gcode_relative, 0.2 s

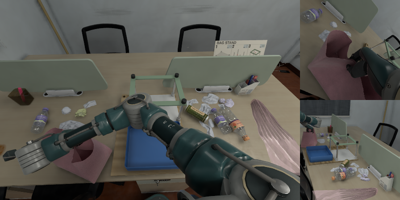R 466 193 900, 1 0 -100, 94 -33 1, 0, tips 18 44 120, 22 55 126, 4 49 123, -13 48 122, -28 51 110. Base. Head -24 49. Camera 125 -32 1469, 60 -27 -76, -41 -91 0

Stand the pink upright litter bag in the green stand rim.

G91 G1 X0.3 Y0.2 Z6.3
M100 (thumb) 0.0 1.4 -0.6
M100 (index) -0.1 -1.0 -0.1
M100 (middle) 0.1 -1.2 0.2
M100 (ring) 0.0 -1.2 0.3
